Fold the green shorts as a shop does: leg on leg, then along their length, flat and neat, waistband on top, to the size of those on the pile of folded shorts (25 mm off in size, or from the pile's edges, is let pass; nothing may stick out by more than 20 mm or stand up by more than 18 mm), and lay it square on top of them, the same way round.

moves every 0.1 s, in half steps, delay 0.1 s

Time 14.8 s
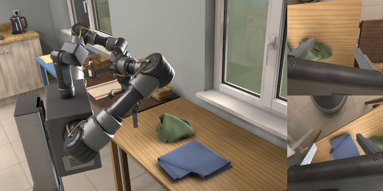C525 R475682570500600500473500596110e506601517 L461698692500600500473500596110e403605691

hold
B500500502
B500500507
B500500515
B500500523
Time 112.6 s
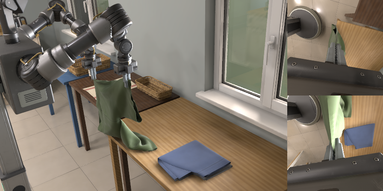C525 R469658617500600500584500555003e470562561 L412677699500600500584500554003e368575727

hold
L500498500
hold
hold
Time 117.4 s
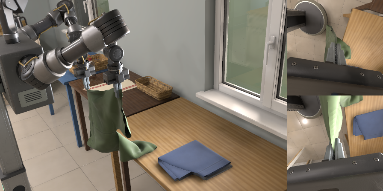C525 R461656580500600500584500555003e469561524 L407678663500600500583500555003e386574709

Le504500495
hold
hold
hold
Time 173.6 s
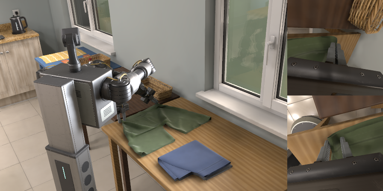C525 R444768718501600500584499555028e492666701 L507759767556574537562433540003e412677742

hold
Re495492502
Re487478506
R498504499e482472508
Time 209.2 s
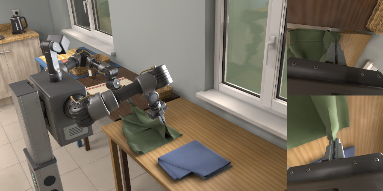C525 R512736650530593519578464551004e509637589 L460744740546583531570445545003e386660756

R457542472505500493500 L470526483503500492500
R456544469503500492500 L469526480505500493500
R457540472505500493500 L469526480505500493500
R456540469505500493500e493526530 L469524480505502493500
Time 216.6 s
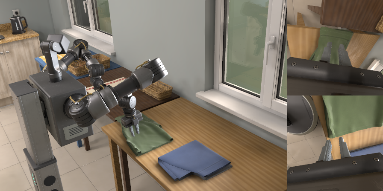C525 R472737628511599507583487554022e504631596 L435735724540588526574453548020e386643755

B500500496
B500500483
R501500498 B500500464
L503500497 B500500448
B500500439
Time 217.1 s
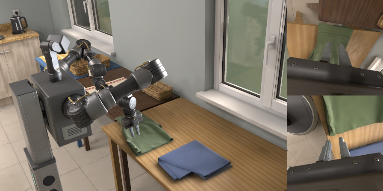C525 R473737621512599506586487548022e503631584 L443735720541588523577453543020e399643753

R501500496 L503498497 B500500435
B500500439
B500500449
B500500464
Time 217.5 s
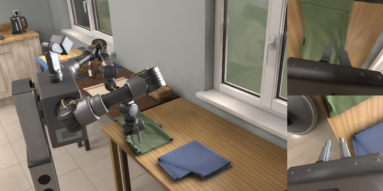C525 R475737601513599504594487532022e498631561 L463735704545588515584453528020e426643745

B500500482
hold
R499498504 L497500503
hold
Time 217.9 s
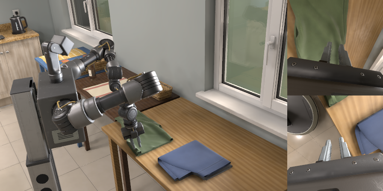C525 R475737596513599504595487527022e496631557 L468735700545588513585453524020e430643744

hold
hold
R502500505500504500522 L507500494501504503524
R501502515501510503500 L515500488502510505500
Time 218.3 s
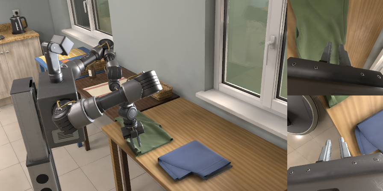C525 R475737597513599504595487527022e496631557 L468735700545588513585453524020e430643744

R503504527501518504500 L524502481505516508500
R505506534502524507500 L533504474508522514500
R506508541502530507500 L543506465509528516500
R506510543504532508500 L547508458508530518500
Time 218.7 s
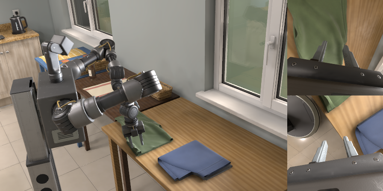C525 R476738602510599503598490515044e496632561 L473735696540591511590458512044e435643739

R505512544503536510500 L549512454510532519500
R506512543503536510500 L551514455510534519500
R506514541501536509500 L551516455510534519500
R506518536502536507500 L551518453510534519500e549502437
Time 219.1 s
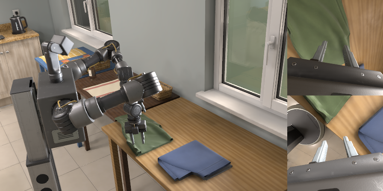C525 R477740610505600503600495494044e496635564 L481738689532594510595469492044e442644732

R505518534504536508500 L550520452510534519500
R504518529504536508500 L550520450510534519500
R504518525503536510500e503520510 L550520450510532519500
R502520524503538510500 L553522449511534517500
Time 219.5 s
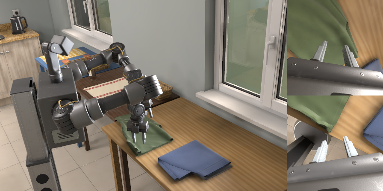C525 R478744617500600503594501467044e497641568 L492742678520597510593484466044e454645715

R503522520502536507500 L552524451511534517500
R504524518502536505500 L550524450512534515500
R503526516501538503500 L553526447511536510500
R503526514503538503500 L553528447512538507500
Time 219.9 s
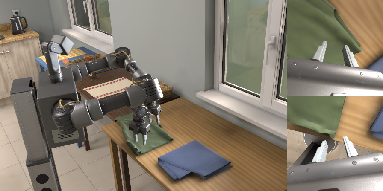C525 R478749621496600505583506444044e498647569 L503747668512598514583498444044e462649697

R502530513502536505500 L554534445511538504500
R504530512502534505500 L552536445511536504500
R503530510501532503500 L549536448509532503500
R502526507501528503500 L542534454508530503500e506546419
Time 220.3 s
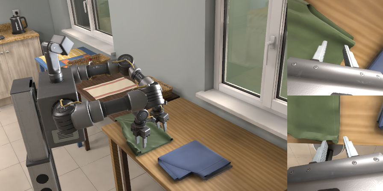C525 R479754624494600508566509426044e499654569 L513753658512598519566506425044e466656677

R501522504501522503500 L534526466506524500500e502544441
R499516502499516502500 L523520477506516500500e498536452
R500508500500510500500 L512510490
L504504495
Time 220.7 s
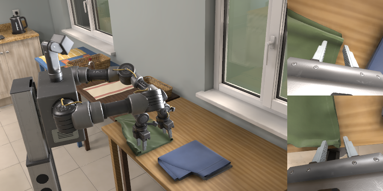C525 R479758625494599509556510418044e499657569 L519758652513597521555510417044e466662668

hold
hold
hold
R500506500 L500506500
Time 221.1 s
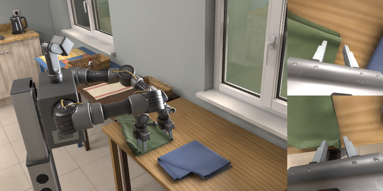C525 R479758625494599509554510416044e499657568 L520758651513597521555511417044e466663667

R500512500 L500512500
R499518502 L500516500500502500500
R499520502 L500518500
R499522502 L500520500e497526501
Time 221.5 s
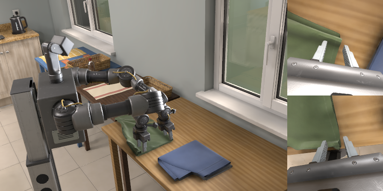C525 R479760625494599509554510417044e499659569 L520760651513597521554511417044e466664667

R499522502 L500522500e499528497
R499522502 L500522500e497524497
R498524499 L500522500
R500520500 L500518500
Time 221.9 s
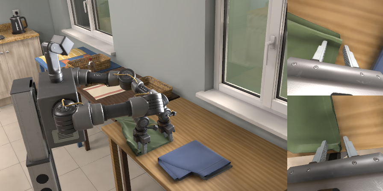C525 R479765625494599509554510417044e499663570 L520765651513597521554511417044e465670666

R500516500 L500514500
hold
hold
hold
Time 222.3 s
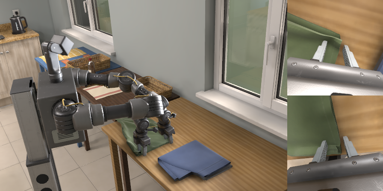C525 R479768625494599509554510417044e499665570 L520767651514597521554511417044e465671665

hold
R495504509500500500480 L493504506499500502480
R491504514 L491502512
R491504514 L489502513
L495502509
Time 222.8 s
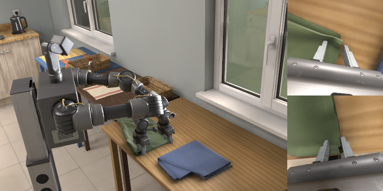C525 R478768626494599509554511417026e498665571 L519767651513597521554510417035e465671667

L499502502500500500500
hold
hold
hold
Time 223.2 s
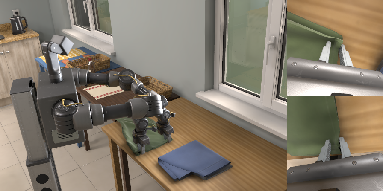C525 R478768627494599509554511417025e498665572 L518767652513597521554511417025e465670669

hold
R497504503500500500490 L499502504500500500490
R495504507500500500490 L495502507500500500490
R495504509500500500490 L494502511500500500490
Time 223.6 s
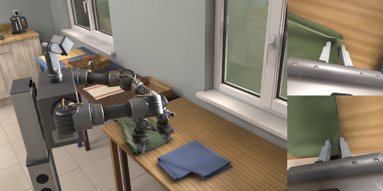C525 R478767627494599509554511417019e498665572 L518767653513597521554510417016e465670669

R495504509498500499490 L494504511500500500492
R496506505500500500492 L497504508500500500492
R497506501500500500495 L499504504500500500493
L501504504500500500493
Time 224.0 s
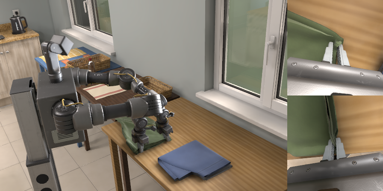C525 R477767628495599509554511417006e498665574 L517767654514597521554510417011e466670671

L501504503500500500495
L501504503500500500495
L501504503500500500495
R497506501499500502490
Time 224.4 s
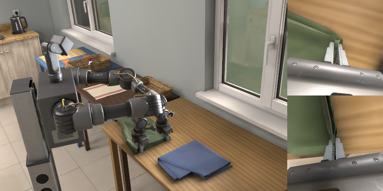C525 R477767628495599509554511417006e498665573 L517767654514597521554510417009e466670671

hold
hold
hold
R496496505 L498494506498500499500
R492486510e496480516 L493482512496500499500
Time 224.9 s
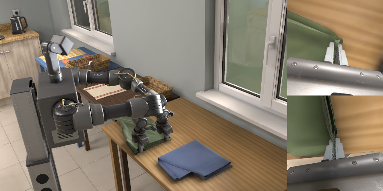C525 R477767629495599509554511417005e498665573 L517767654514597521554510417009e466670672

R487470519e495470519 L487464523493500495500
R482456525 L483452530489500494500
R478448532 L477446534488500491500
R476446536 L475446538486500491500
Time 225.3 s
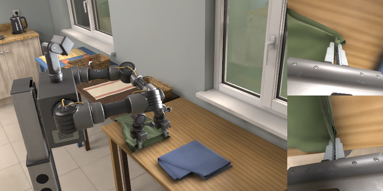C525 R474760633494599509554511417005e496659578 L514759659518597515554503416008e465662687

R475450538 L475450540483500489500
R473452539 L474452542478500490500
R472456541498500499500 L472456543477500487500
R471458545 L471456545477500487500
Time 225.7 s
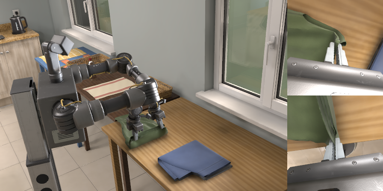C525 R469751640494599509554511417005e494654582 L510750666524597504554490416008e460656703

R470460547 L469458544477500487500
R468462546 L470460547477500487500
R468462548 L469464548477500487500
R466464552498498499500 L469466550477500487500
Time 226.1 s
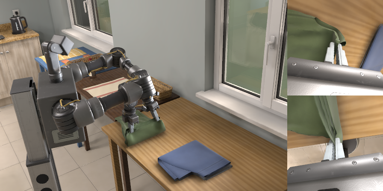C525 R464743649495600508554510416005e490649591 L504742675533594490552473419008e449653725

R466468552 L467470550479500488500
R467474550 L468474548479500488500e418504579
R473480539 L473482539484500490500
R481486527 L481488527488502493500
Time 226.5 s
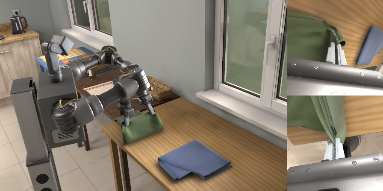C525 R457737659495600507555509417005e482645602 L497736686541588476549456425004e430654745

R491492514 L491494512493502495490
L498500506498500499500
hold
hold
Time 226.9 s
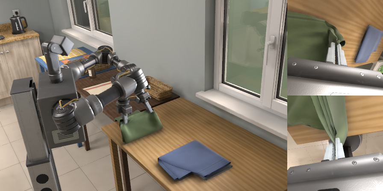C525 R455736661495600507555509417005e481645603 L496736687542586473548453426004e426655748

hold
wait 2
L501500498
R501500498500502500500 L501500496 B500500501
L501500496 B500500502
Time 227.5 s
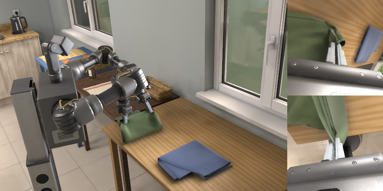C525 R455736661495600507555509417005e481645603 L496736687542587473548453426004e426655748

R501500496 L501498496 B500500504
R501498496 L504498495500502500500 B500500506
R501498496 L505498493 B500500508
R504498495500502500500 L505500491 B500500508
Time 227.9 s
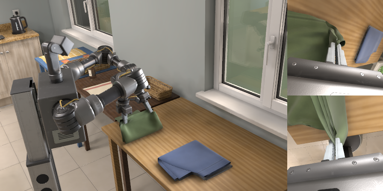C525 R455736662495600507555509417005e481645604 L495736688542587474549454426004e426655748

R505500491 L507500488498502499500 B500500509
R506500489500504500500 L510500484498504499500 B500500511
R507500488500504500500 L511500483501506498500 B500500512
R507500486500504500500 L511500481 B500500513
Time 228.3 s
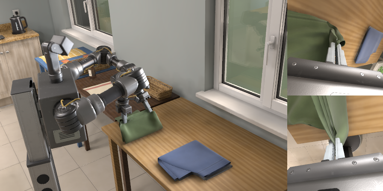C525 R455736663495600507556509417005e482645606 L495736689543586473550453427004e423655748

R510500484500504500500 L515500478500504500500 B500500514
R511500483500506500500 L517498476500506500500 B500500516
R513500483500506500500e509492486 L518498475500506500500 B500500517
R513498481500506500500 L519500473500506500500 B500500518
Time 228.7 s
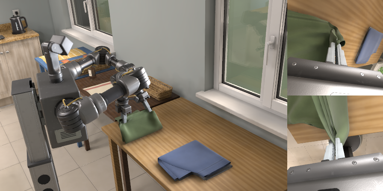C525 R454737663495600507557509418005e484644608 L494736690543587474550453427004e420655748

R514498480500506500500 L520500469500508500500 B500500518
R515500476500508500500 L521500465500508500500 B500500519
R515500476500508500500 L524498464498508499500 B500500520
R515500476500508500500 L524500464498508499500 B500500521
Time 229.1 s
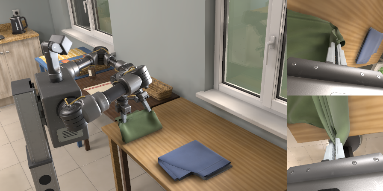C525 R454736664495600507557509418005e487644611 L493736691543587475551454427004e418655746

R515500476500508500500 L526500465500508500500 B500500522
R518500475500510500500 L526500463501508498500 B500500523
R519498473500510500500 L527498461501510498500 B500500524
R519498471500510500500 L528498459500510500500e534494472 B500500524
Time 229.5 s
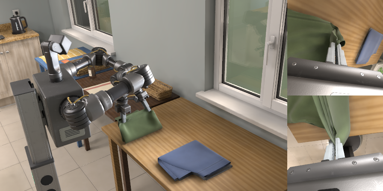C525 R453737665495600508558509419005e490644614 L493736692543586475551453428004e416656745

R519500471498508499500 L529498455500510500500 B500500524
R522500470498510499500 L532498454500510500500 B500500524
R522500470499510502500 L531500456500510500500 B500500525
R522498470499510502500 L531500456500510500500 B500500525
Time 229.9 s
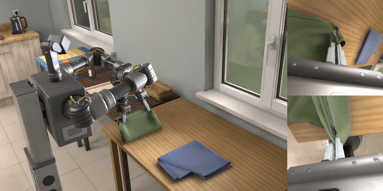C525 R453736665495600507558508419005e494644618 L492736692543587475552453428004e412656741

R522500470500510500500 L532500454501510498500 B500500525
R521500467500510500500 L532498452501510498500 B500500525
R521500467500510500500 L532498454500512500500 B500500526
R522498468500510500500 L532500454500512500500 B500500526
